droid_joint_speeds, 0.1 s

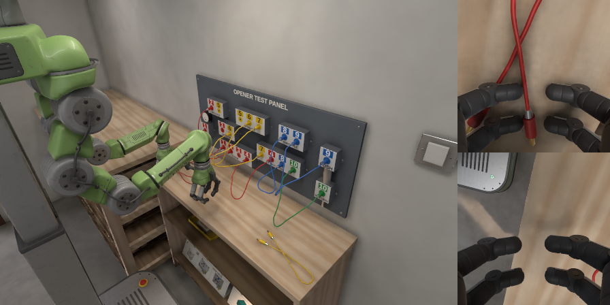R joints -1 -29 53 83 128 137 114, 405 -191 99, 0 0 -100, 96 27 0, 21, tips 18 -18 131, 18 18 131, -18 19 131, -18 -18 131. L joints 3 -5 22 78 141 116 151, 456 217 -3, 0 0 -100, -98 -22 0, 20, tips 19 18 131, 18 -18 130, -18 -18 130, -18 19 130. Torso joints 773. Base. Camera -50 -914 805, 54 67 -51, 76 -65 -6

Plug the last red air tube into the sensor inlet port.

[0.00, 0.00, 0.00, 0.00, 0.00, 0.00, 0.00, 0.84, 0.000, 0.000, 0.000, 0.000, 0.000, 0.000, 0.000, 0.000, 0.000, 0.000, 0.000, 0.000, 0.00, 0.00, 0.00, 0.00, 0.00, 0.00, 0.00, 0.84, 0.000, 0.000, 0.000, 0.000, 0.000, 0.000, 0.000, 0.000, 0.000, 0.000, 0.000, 0.000, 0.000, 0.000, 0.000, 0.00]
